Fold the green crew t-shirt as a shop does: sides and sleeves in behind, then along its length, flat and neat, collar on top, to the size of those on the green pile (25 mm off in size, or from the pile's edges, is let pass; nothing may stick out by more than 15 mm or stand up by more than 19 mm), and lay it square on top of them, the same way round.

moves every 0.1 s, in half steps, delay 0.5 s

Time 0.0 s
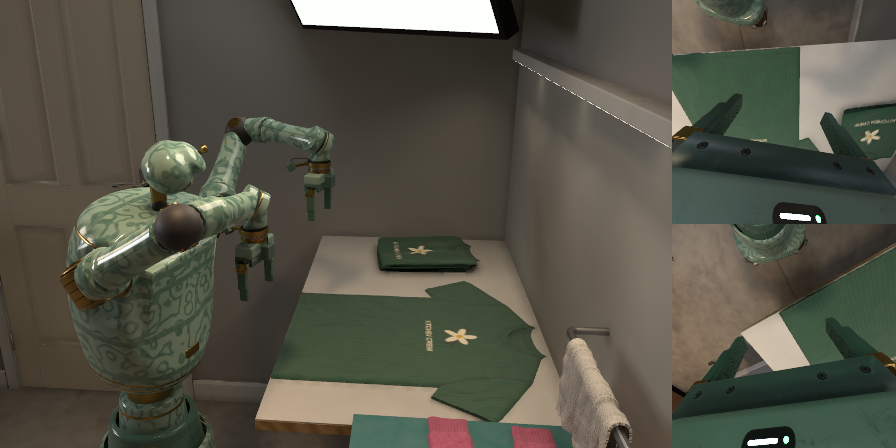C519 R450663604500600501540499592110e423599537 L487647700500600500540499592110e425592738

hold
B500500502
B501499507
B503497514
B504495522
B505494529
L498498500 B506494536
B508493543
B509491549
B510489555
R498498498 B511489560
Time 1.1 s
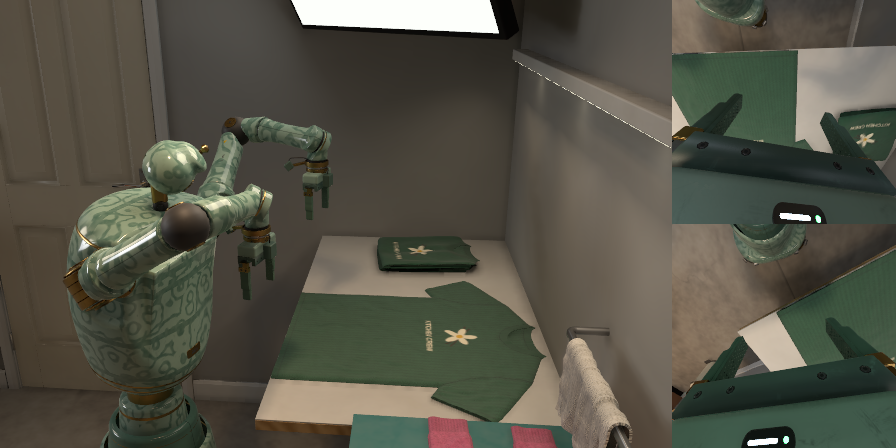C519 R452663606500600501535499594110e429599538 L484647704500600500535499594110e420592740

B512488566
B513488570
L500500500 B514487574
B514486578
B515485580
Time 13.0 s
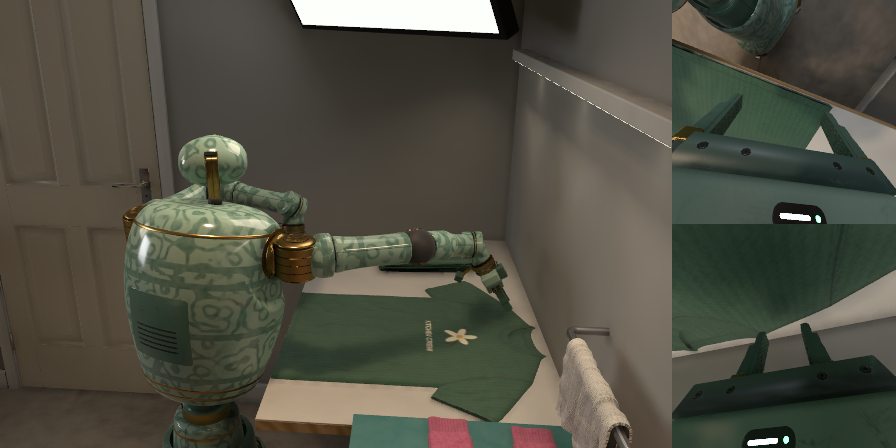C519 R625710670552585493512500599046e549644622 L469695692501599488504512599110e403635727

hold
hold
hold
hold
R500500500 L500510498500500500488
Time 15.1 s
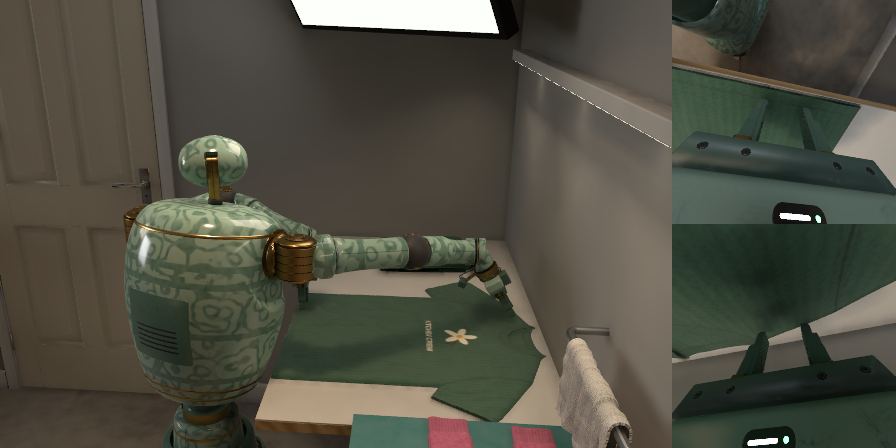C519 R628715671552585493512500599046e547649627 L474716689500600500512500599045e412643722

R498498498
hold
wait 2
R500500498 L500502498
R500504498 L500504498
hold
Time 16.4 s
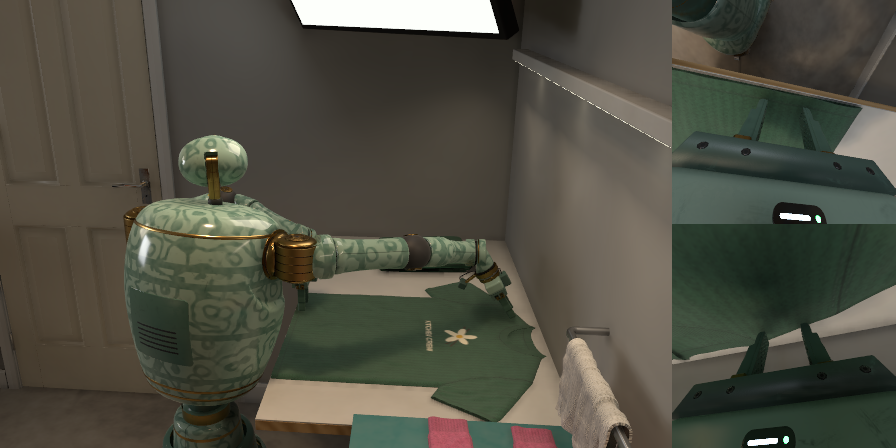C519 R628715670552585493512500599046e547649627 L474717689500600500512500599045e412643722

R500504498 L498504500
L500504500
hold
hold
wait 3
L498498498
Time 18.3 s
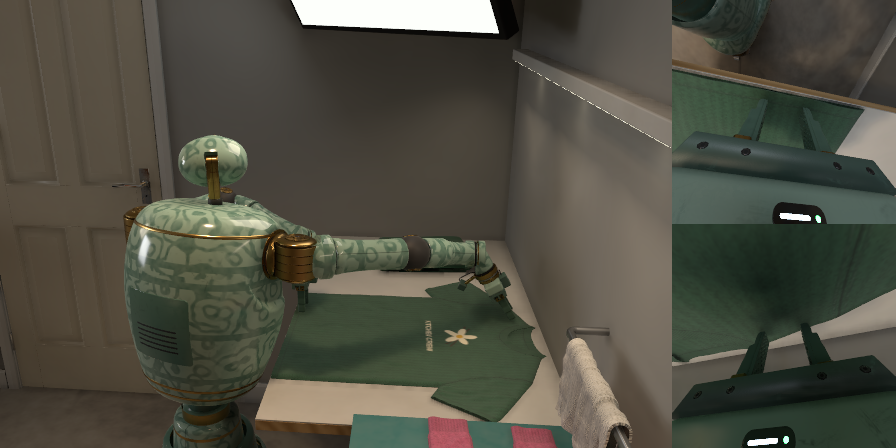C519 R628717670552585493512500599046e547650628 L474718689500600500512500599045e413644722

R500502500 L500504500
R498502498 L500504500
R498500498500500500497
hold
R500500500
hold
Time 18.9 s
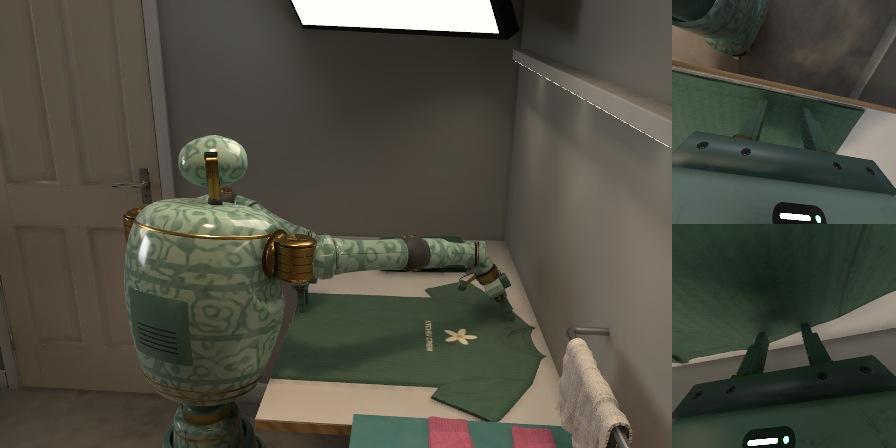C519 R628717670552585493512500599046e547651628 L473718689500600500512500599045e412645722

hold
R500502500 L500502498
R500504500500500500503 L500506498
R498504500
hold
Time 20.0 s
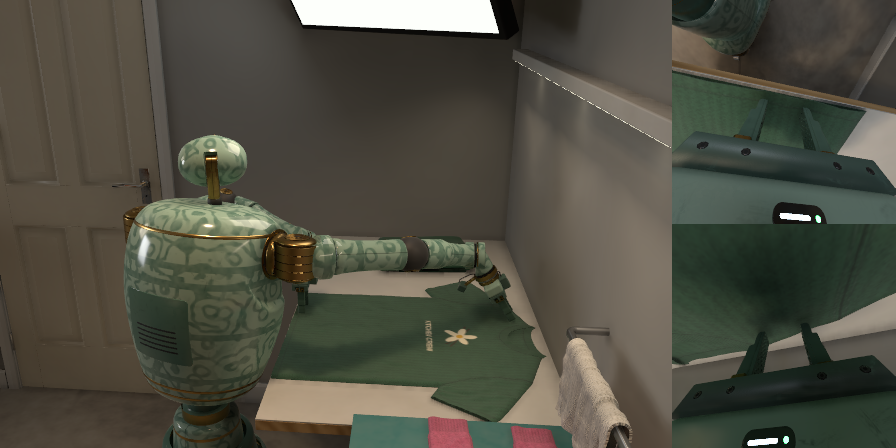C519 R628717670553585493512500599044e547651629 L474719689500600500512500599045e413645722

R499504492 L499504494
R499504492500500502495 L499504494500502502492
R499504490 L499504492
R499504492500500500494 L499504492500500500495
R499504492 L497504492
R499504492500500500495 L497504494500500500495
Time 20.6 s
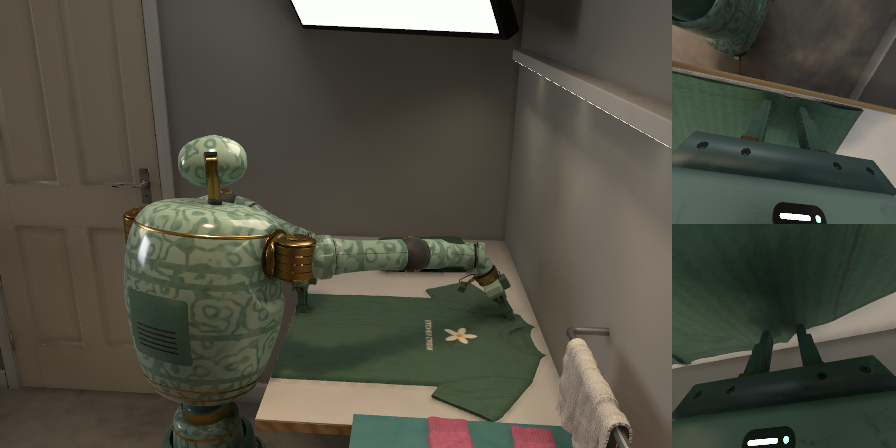C519 R628717670553585494512500599033e547651628 L473719688501600500512500599035e413645722

R499504490 L497504494
R499504490498500502495 L499504494500500500495
R499504492 L499504494
R499504494500500500494 L499504494500500500493
R499504490500500500494 L497504492500500500493
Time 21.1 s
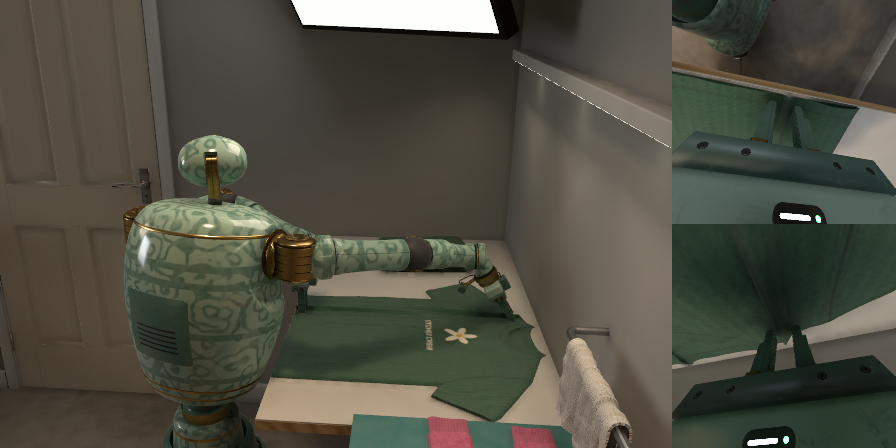C519 R628717668553585494512499599018e548650624 L473719686500600500512500599018e413645721

R499504488 L497504490
hold
hold
L500504498500500502490
hold
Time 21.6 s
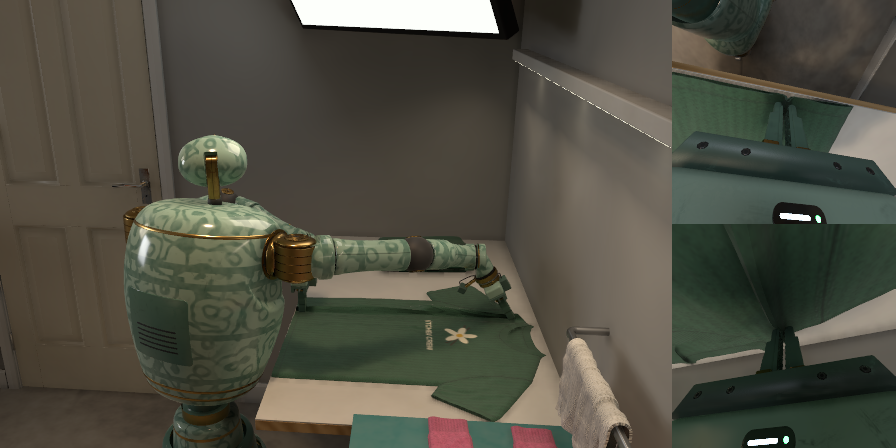C519 R628717667553585494512500599005e549649622 L473719685501600500513500599006e414645721

hold
hold
R499492494 L498494496
R499480490 L497484492
R498466484500502498500 L497476488498500498500
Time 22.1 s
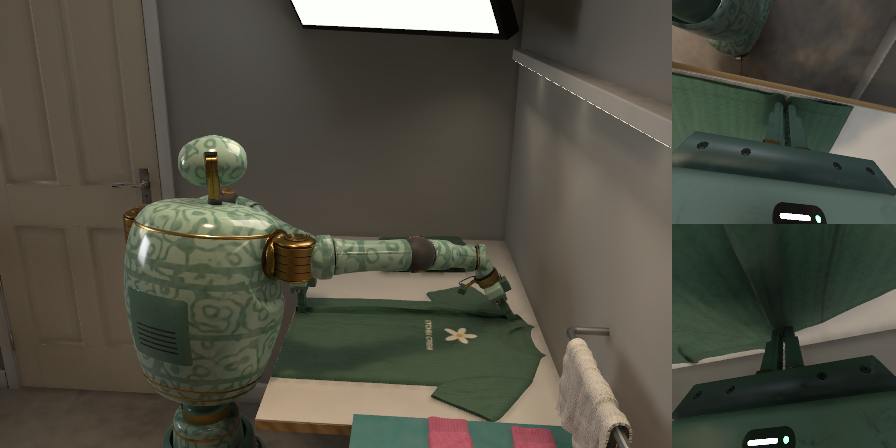C519 R628718666553585494512500599005e550649621 L473719684500600500513500599005e414644720

R494460478e511468467 L496474484496500498500
R493462471500502498500e510466457 L496476482496502498500
R492466465500502496500 L496480480496504498500
R494468462500504496500 L496484480494504499500
R492466463500504498500 L494484480492502499500
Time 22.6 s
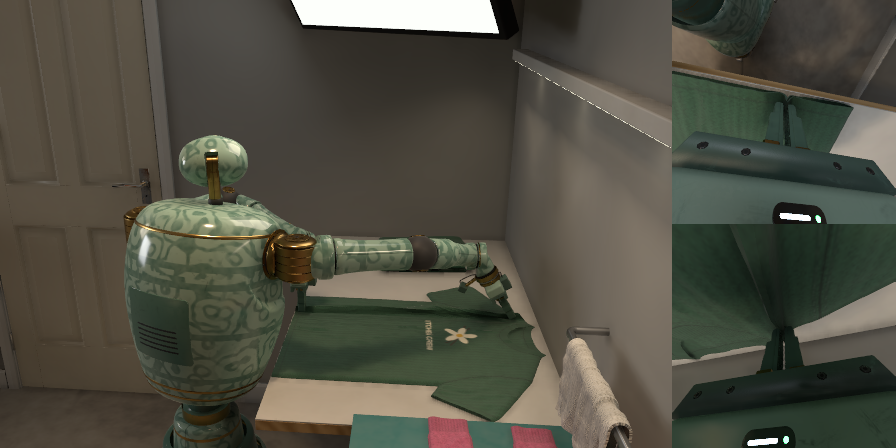C519 R628714664553585493513500599005e551646618 L473716683500600500513500599005e414642721

R492466465500504498500 L494484482494502497500
R492466465500504496500 L496484482494504497500
R494466462500504496495 L496484480494504499500
R494466462 L496484480494504499500
R494468464498504498500 L496484480494504499500
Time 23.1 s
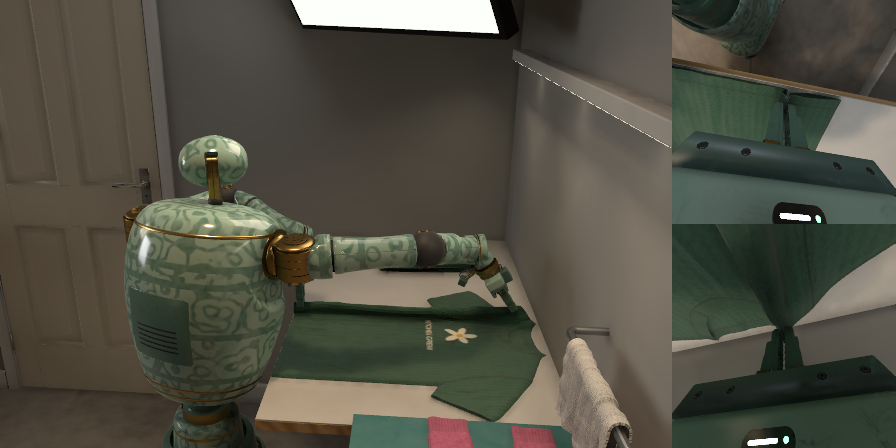C519 R626705656555583492515500599005e553639605 L472711678502600494515505599005e413640721

R492468465498504496500 L496484480494504499500
R492468465500504496500 L496484480494502499500
R492466463 L494482480494502499500
R494466462500504498500 L494482480494504499500
R494468464500504496500 L496484482494504497500
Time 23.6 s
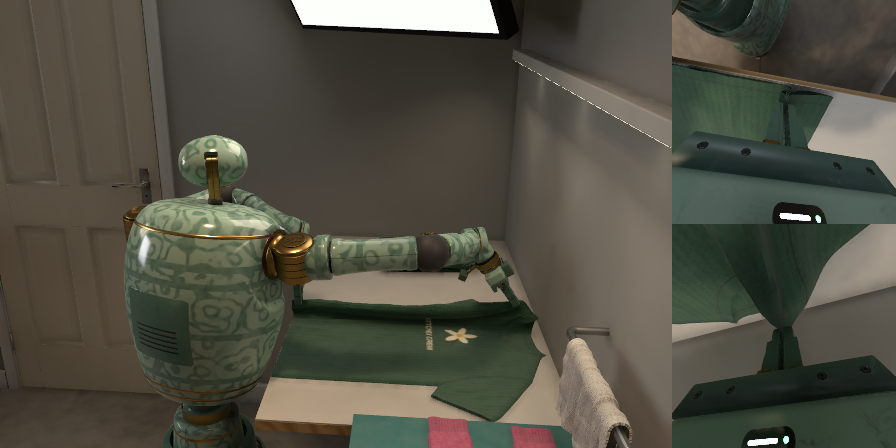C519 R624696646557582490518500598003e553636593 L471707673504599489519510598005e413639722

R495472472 L496488484494502499500
R496480480500502498500 L497490488496502498500
R497490490
R498496496
hold
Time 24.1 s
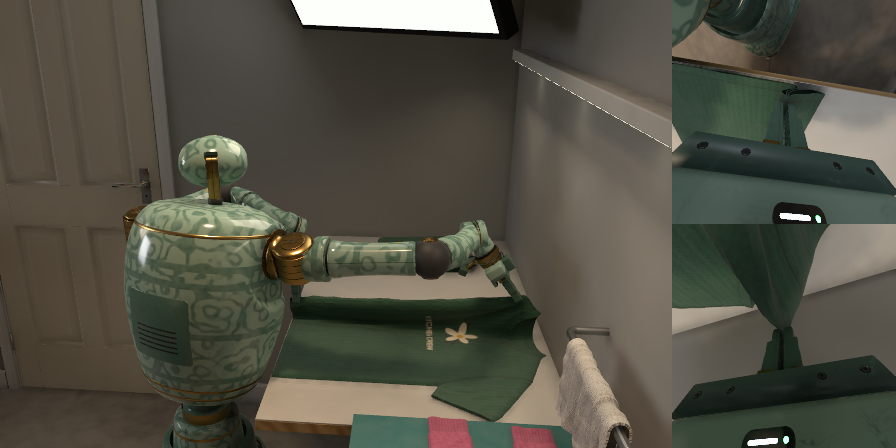C519 R622687637559580488521499598003e551636582 L470702668505598483522515596005e412638722

hold
hold
hold
hold
hold
hold
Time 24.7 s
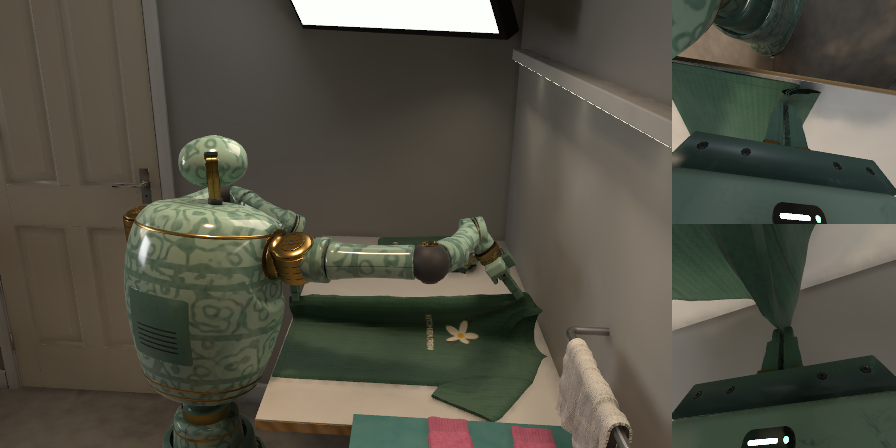C519 R622685634559579488522499598003e551637579 L470701667506598482523517596005e412638722

R497490490500502498500 L497496494498502500500
R494482482 L497492490
R489474475500502498500 L495486486496504498500
R487468469500504496500 L494484484494504499500
R487466467 L494484484494504499500e496508502
R487466467500504496500 L494484484494504499500
R487466467498504496500 L494484482494504499500
R489466467498504496500 L492486483494504499500
R489466467500504498500 L492486483494504499500
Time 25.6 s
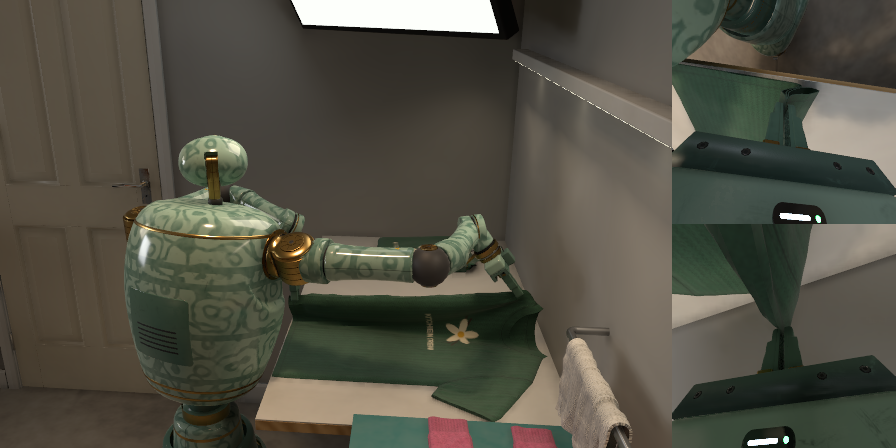C519 R620680629561578486523499597003e549638574 L469699664506597479525519595005e412638722

R487466467500504496500 L494484484494504499500
R487466467500504496500 L494484484494504499500
R487468467500504496500 L494484482494504499500
R487466467500504496500 L494484482494506499500
R487466467500504496500 L494484482494506499500
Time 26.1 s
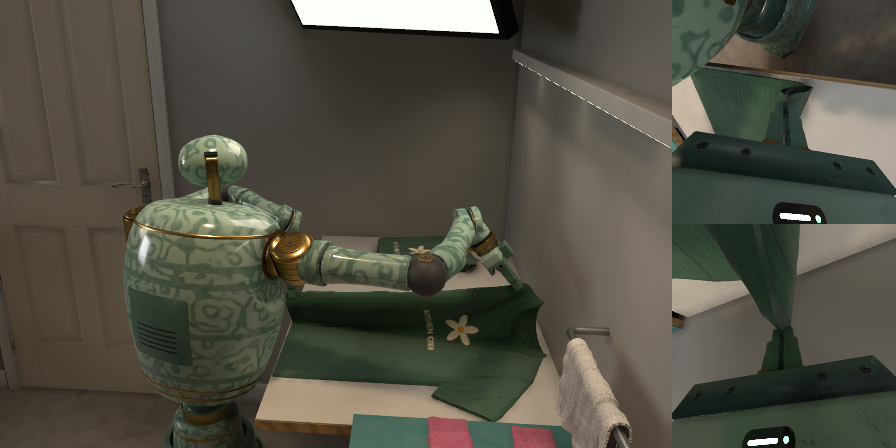C519 R617671620562576484526499597003e547640567 L468695660507596473529524593005e411639723

R487466467500504498500 L494484484494504499500
R487466467498504498500 L494484484494504499500
R489466467498504496500e491512489 L494484484494504497500
R489466467500504496500e493516493 L494484482494504497500
R487468467500504496500 L492484483494504499500
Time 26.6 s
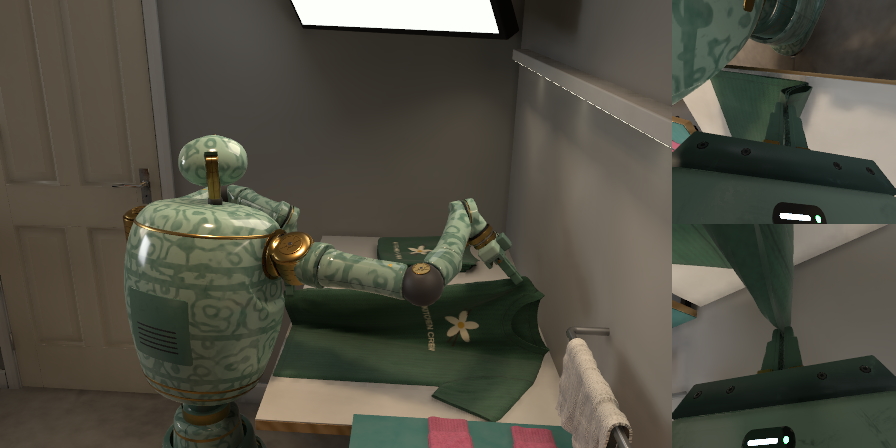C519 R613663612565574482529498596003e544643561 L466691656507594468533528590005e411638723

R487468469500504496500 L492486485496504498500
R489472473 L495488486496504498500
R492480481500504498500 L497490490
R495490490 L497494494498502500500
hold
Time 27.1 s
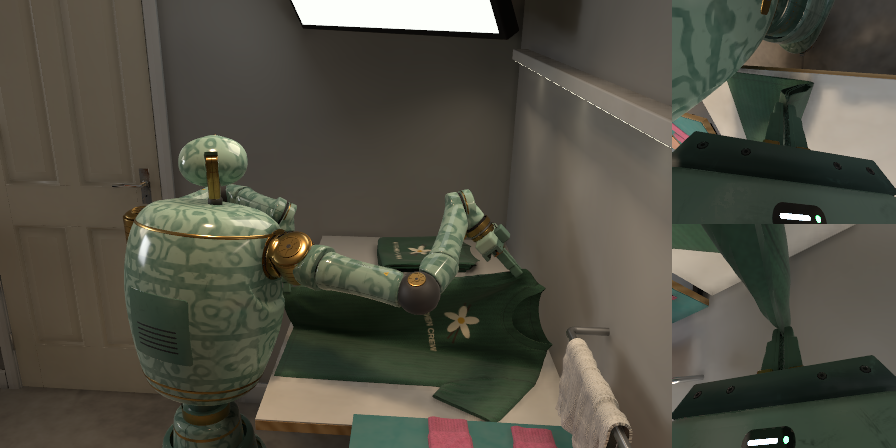C519 R610654603566572480532497595003e542646558 L465687652508592462537532587005e410638723

R500498498
L500500500
hold
hold
hold
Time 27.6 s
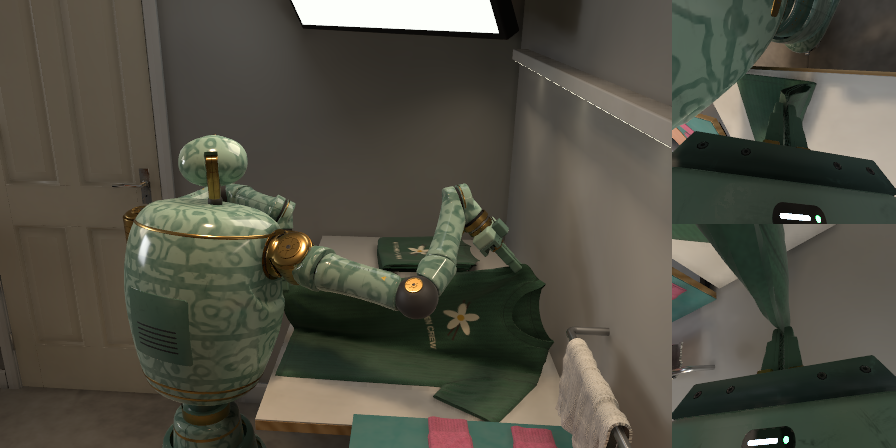C519 R608650599567571479534497594003e541647556 L464685649507592460539534586005e411638723

hold
hold
hold
hold
hold
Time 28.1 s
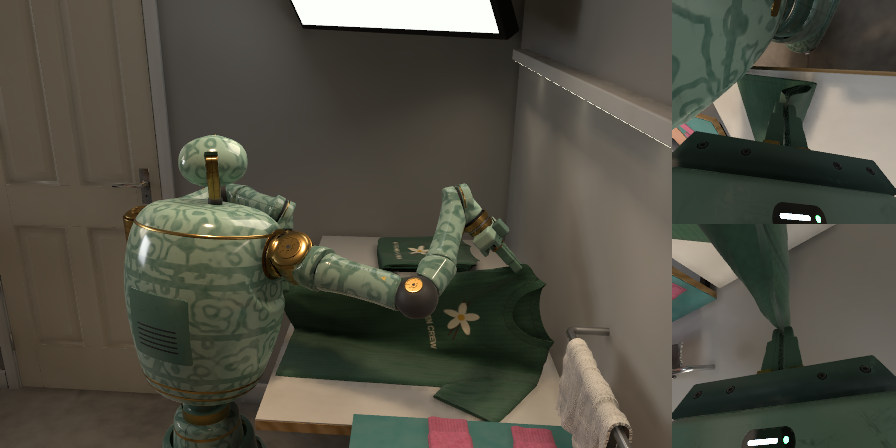C519 R608650599567571479534497594003e541647556 L465685650507592460539534586005e411638723

hold
hold
R500508496 L498506500
R499518492 L500514500
R499528490500502502500 L500520500500502502500
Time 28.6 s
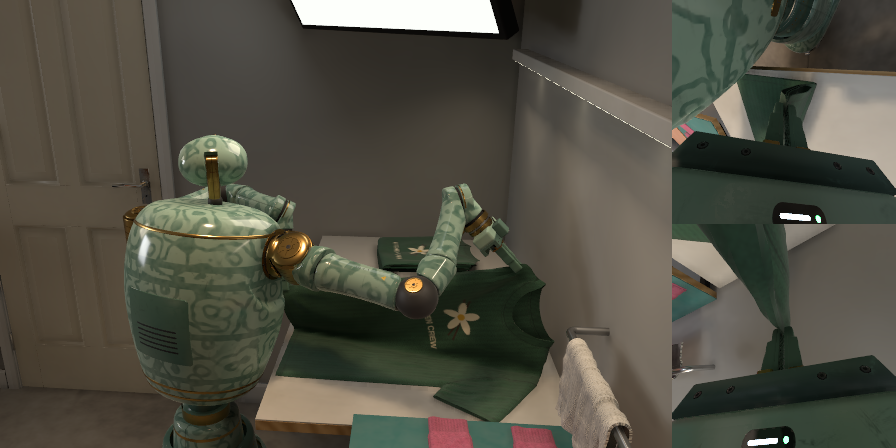C519 R608650599567571479534497594003e541647556 L465685650507592460539534586005e411638723

R499532492 L500520500
R505532506500500502500 L500518504500500502500
R510530517498498504500 L503514506500498504500
R513526525498496504500 L503512508500496504500
R513526527498496504500 L503510506500496504500
R511526525498496504500 L503510508500496502500
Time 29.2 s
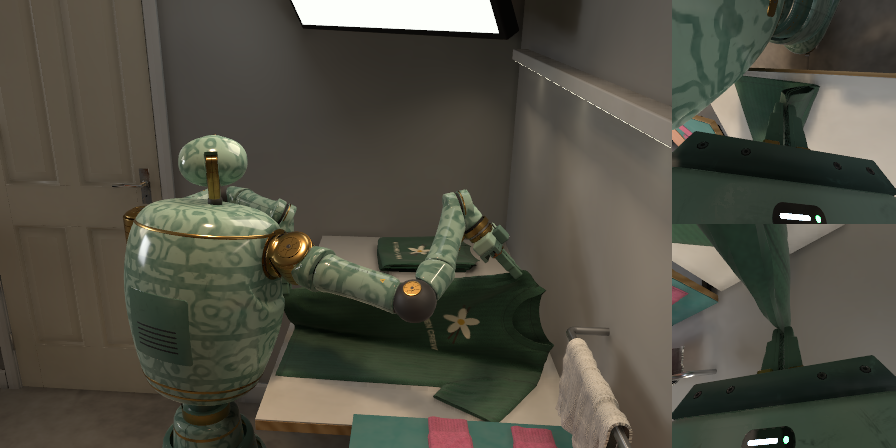C519 R608655597566572478534497594003e539649554 L465689650506592460540534585005e411641723

R511528527 L503510508500496502500
R513528527498496502500 L503510508500496504500
R513528525498496504500 L503510506500496504500
R511526525498496504500 L503510506
R511526525498496504500 L503510506500496502500
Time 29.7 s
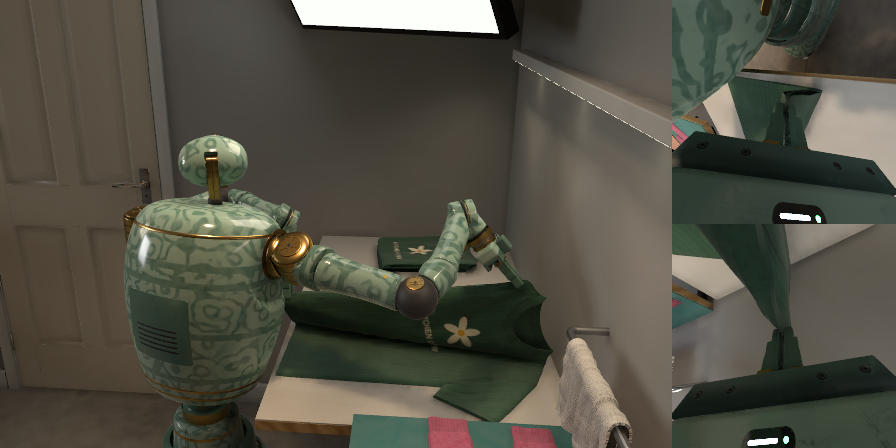C519 R611663603563574479532500595003e541646557 L466692651505592461536535586005e411642723

R513526527 L503512508500496504500
R513526525500496502500 L503510508500496504500
R508522519498496502500 L501508506
R506514516 L500506504500498502500
R503506508500498502500
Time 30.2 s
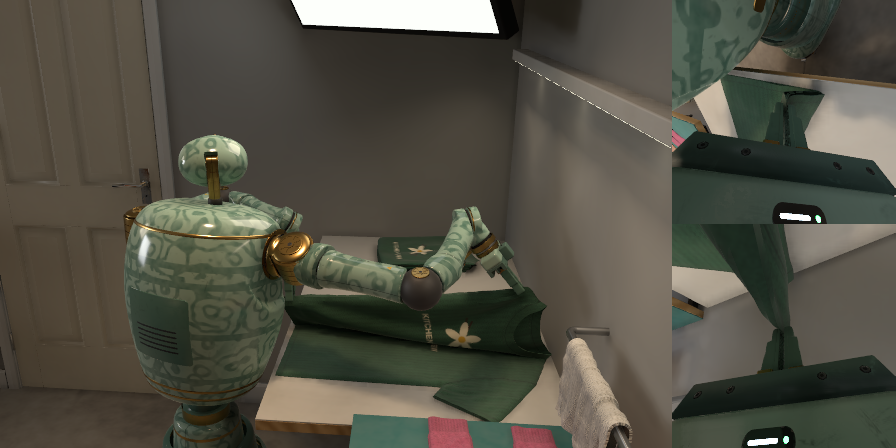C519 R615671611561576479529503596003e544643561 L467695653504592461532536588005e411643723

hold
hold
hold
hold
hold
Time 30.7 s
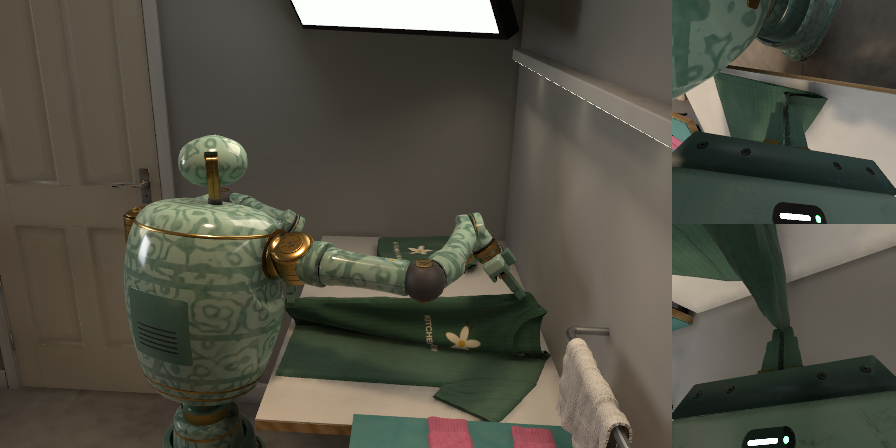C519 R617676616560577480527504596003e546641565 L467697655502592461529537588005e412644722

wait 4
R501504508 L500500504
R504510518 L501500510500498502500
R507514527500498502500 L502500516498498504500
R509518531 L502500520498498504500
R509520533500496502500 L504500520498498504500
R509518533500496502500 L504502520498498504500
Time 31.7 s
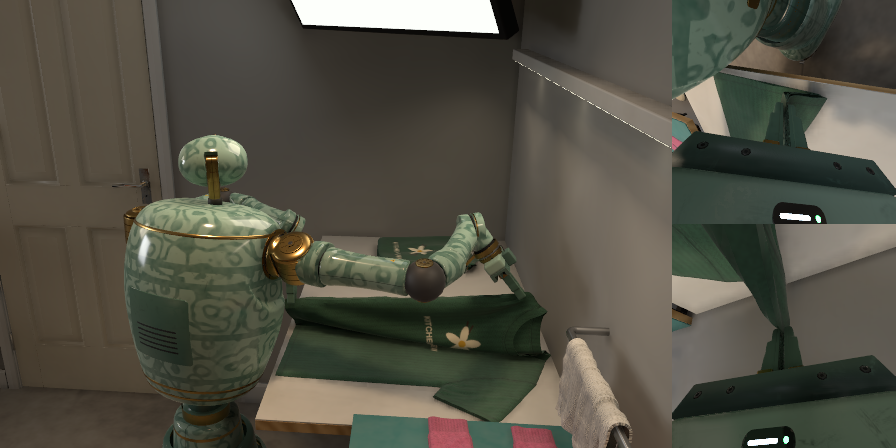C519 R617676616560577480526504596003e546641566 L468697655502592461529536589005e411644722

R507518533 L504502520498498504500
R507520533500498502500e511486533 L504502520498496504500
R507520533500496502500e511484533 L502504520498496504500
R507520531500496502500 L502506520498498504500
R507522531 L502510520496498502500
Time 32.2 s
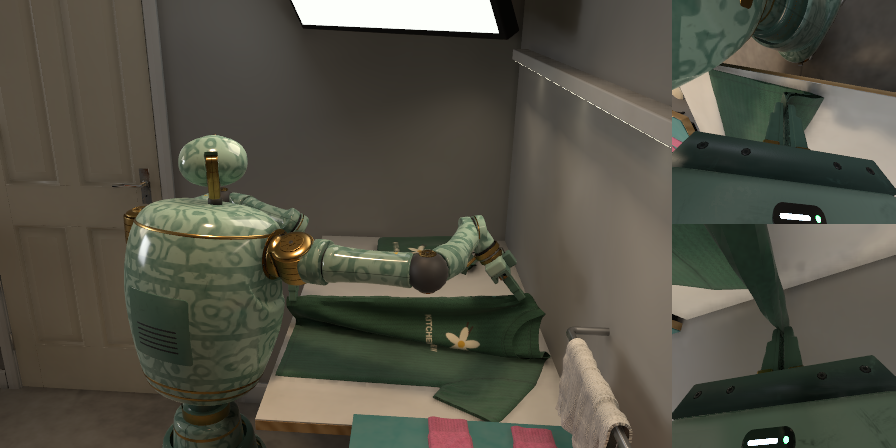C519 R620681624559578482524505597003e549638573 L469698660500592460526539589005e410645723

R507524531500498502500 L504512518496498502500
R505524532500498502500 L502514518496498502500
R505522530500496502500 L502512518498498502500
R505522530 L502512518498498502500
R505524532500498500500 L504512518496498504500
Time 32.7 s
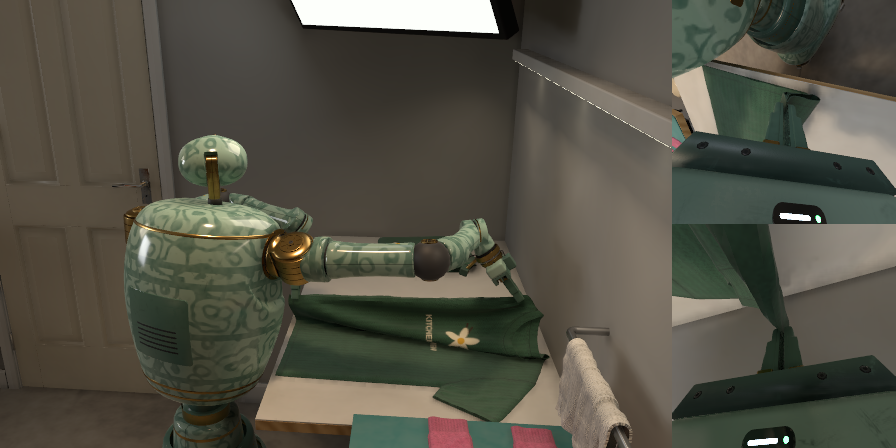C519 R622687633558579483522505597003e551635582 L470699665498591458522541588005e409646724

R505524532498498500500 L504514518496498504500
R505522530 L502514518496498502500
R504518524500498502500 L502510516498498502500
R504512516 L501506510
R501506508500498500500 L500502504
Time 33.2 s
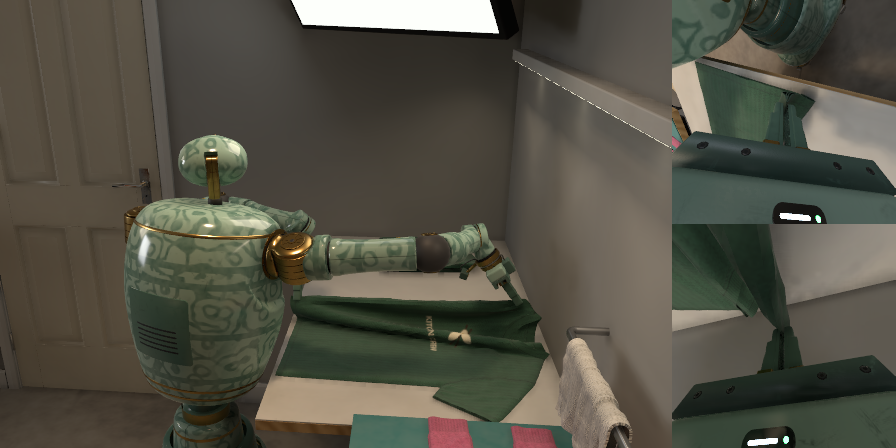C519 R624694642557580484520506598003e553635592 L471703670496589455520545587005e408649724

hold
hold
hold
hold
hold
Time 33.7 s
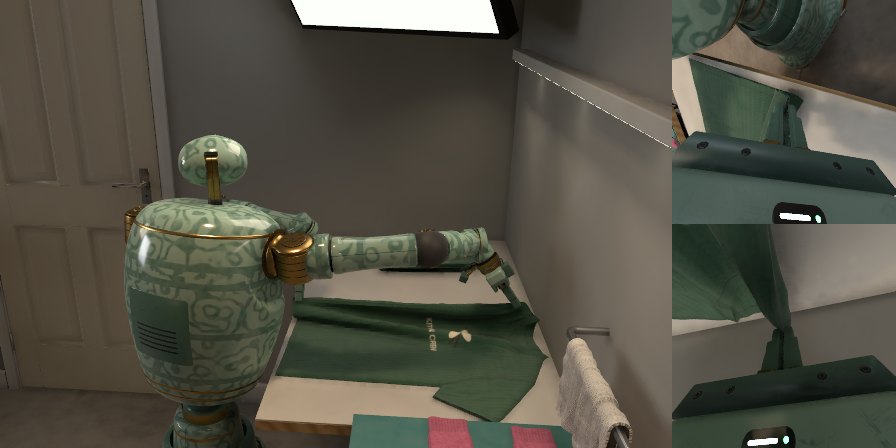C519 R625699647557581484518507598003e553636599 L471706674495588454518546587005e407651724

hold
R501502506 L501498506498500500500
R501506514 L501498514496500502500
R502512522500500502500 L502498522496500504500
R503514526 L503498526498500504500
R505514526 L503498528498500504500
R505514526 L503498528496500504500
R503514526 L503498528
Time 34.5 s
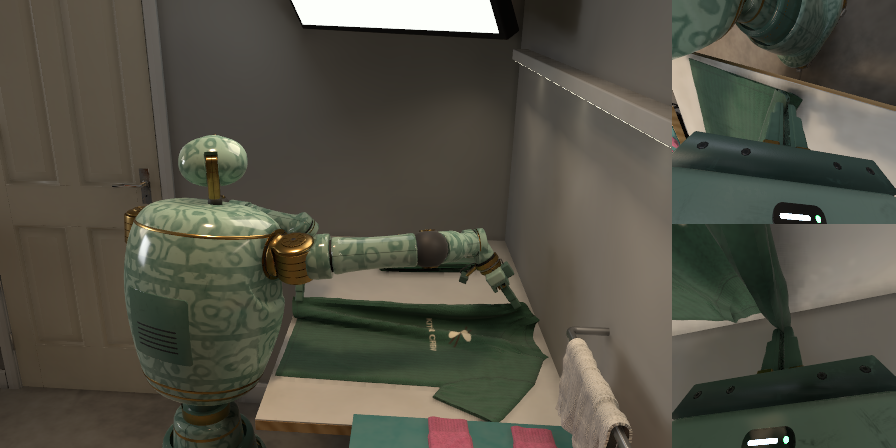C519 R625699649557581484518507598003e553636601 L472705675494588452517548586005e407651724

R503514528500498502500 L503498526498500504500
R503514528 L503496528498500504500
R503514526 L503496526496500504500
R502512520500500500500 L502498522
R501506514 L502498516498500502500
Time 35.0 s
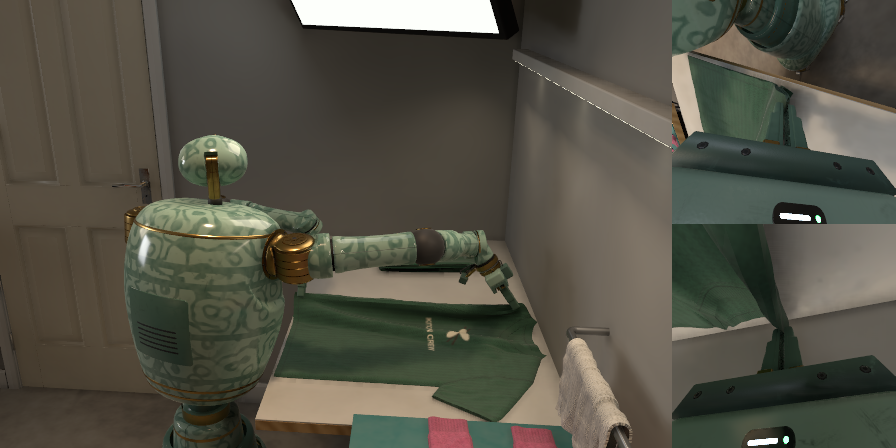C519 R626703655556581484518507598003e553638608 L473705682491586450516551585005e407651724

R501502508
hold
hold
L498500500
hold
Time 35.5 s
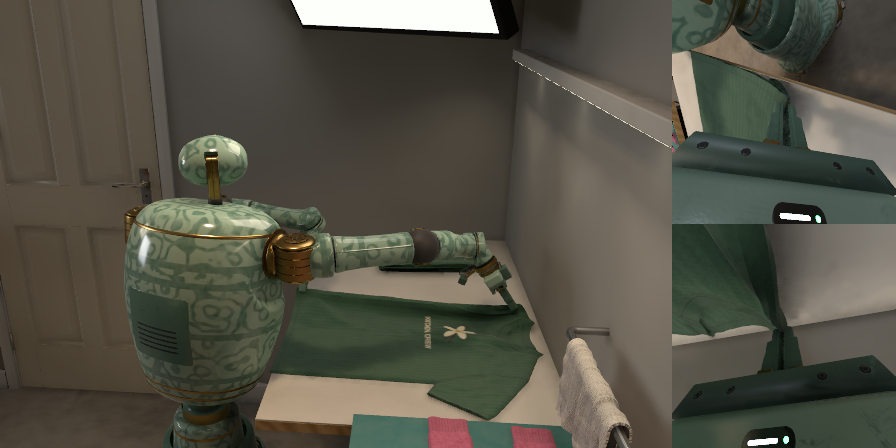C519 R627707662555582484517507598003e551642618 L473705689489585448514553584004e408650724

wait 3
R501502506 L500504502
R501508512 L501512506498498500500
R502512520502498498500 L501518510496498500500
R502514524502498496500 L499522512496498498500
R502516524501498494500 L501524512496498498500
R502516524501498494500 L501526512
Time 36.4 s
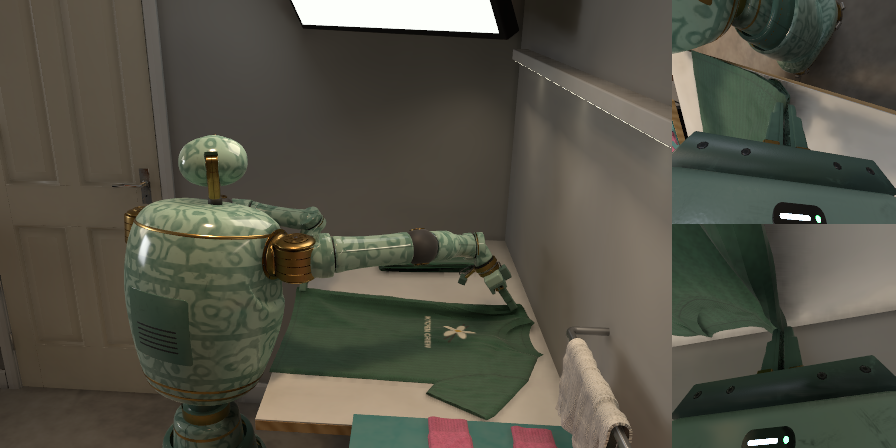C519 R628708663555582484518507598003e550643620 L474705690489585448514553584004e409651724

R502518524501496494500 L501526510496498500500
R504518522501496494500 L501526508496498498500
R503514514501498494500 L499522506496498498500
R501510512504498496500 L499514506496498500500
L500508502498498500500
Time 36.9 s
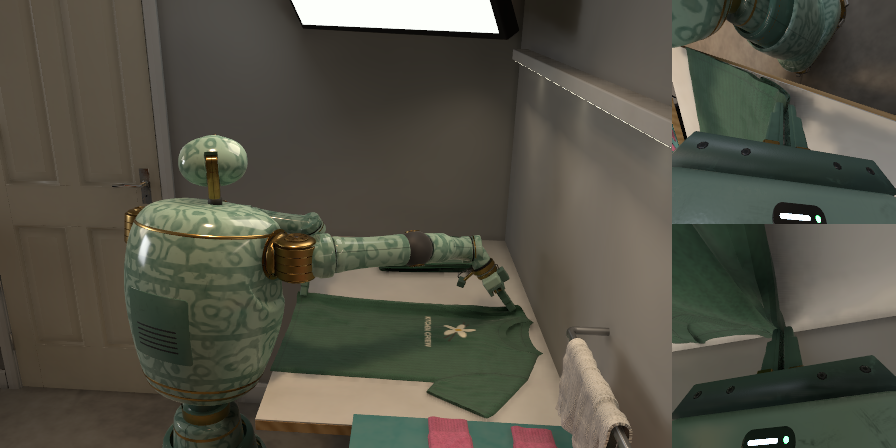C519 R628712669558580486516505598003e548647627 L474711693490583445513556582004e408655723

R500502502500500498500
hold
hold
hold
hold
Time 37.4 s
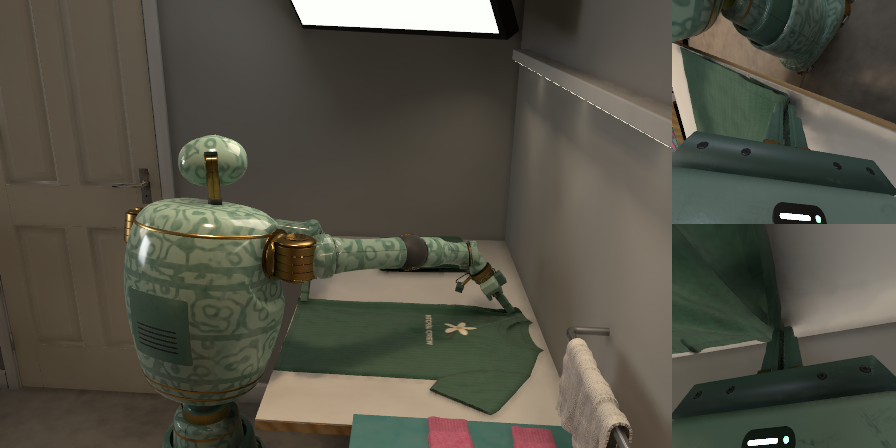C519 R629715672561578488514503599004e546651630 L474716694491581442512559580004e408659722

R500498502502500500518 L500496504500500500517
R500498504 L501494508
R500498504500500500500 L501494506
R498498502500500500507 L498496502500500500505
R499494506500500500500 L499496508
R497490510 L502494518
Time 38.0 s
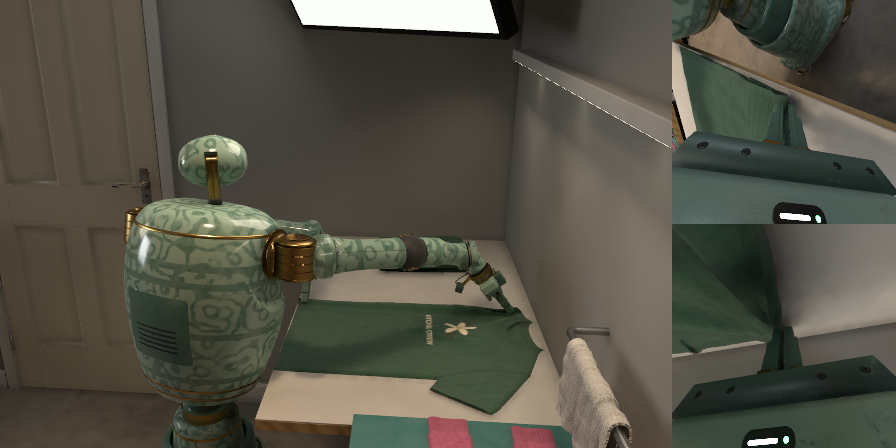C519 R629715673562578488515503599014e545651631 L474716695491581442512559580009e408659722

R495490515 L502492524
R495488515500500500506 L502490524500500500507
R491478511 L502480520
R485468510e511464487 L502470518
R482460506 L502462516
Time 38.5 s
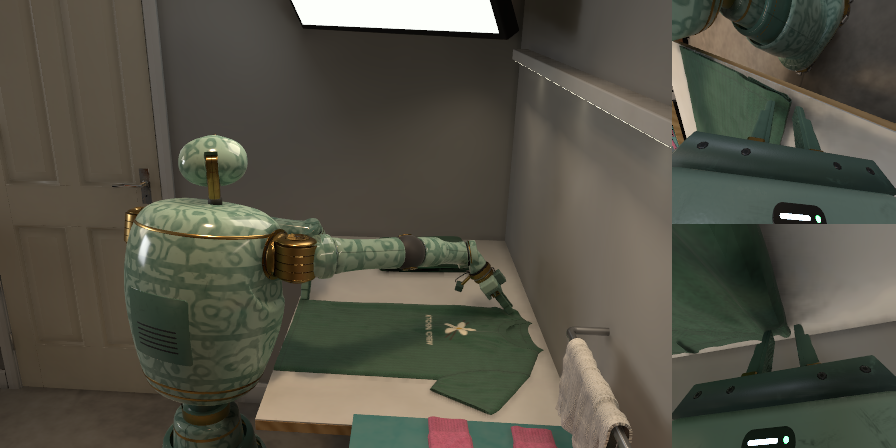C519 R629715675562578488515503599029e544651633 L475715698491581442511559580026e409659722

R480460504500500500510 L501460514502500500512e500490502
R472454505 L501454508508500499500
R466446503 L500448504516498498500
R464442502 L500442500520498496500
R464444504 L498446498520498496500
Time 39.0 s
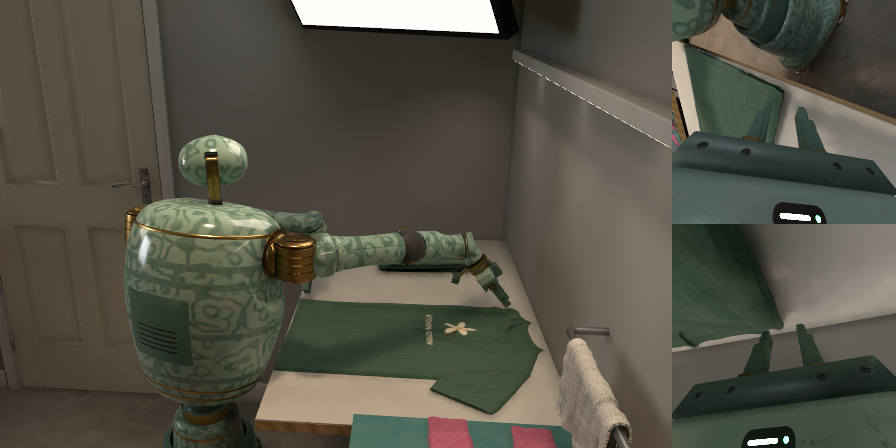C519 R626708678562578488515503599035e545646632 L475709703491581442512559580033e410655722

R470454503 L498456498516498496500
R478466502 L498468500512498499500
R488482501 L500482500
L500492500502500500500
hold
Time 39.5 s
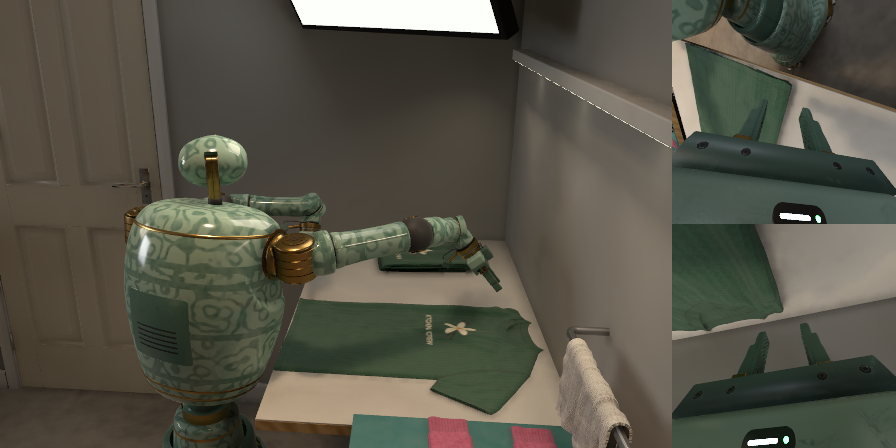C519 R619696679562578488514503599045e548637626 L475697704494587451512549586045e408649724

hold
R482496502498492502500 L488498505502494502500
R464494506497484506500 L475494513506488501500
R448492507497476510500e507480471 L462490520508482501500
R439492510497472512500 L454490527510478503500
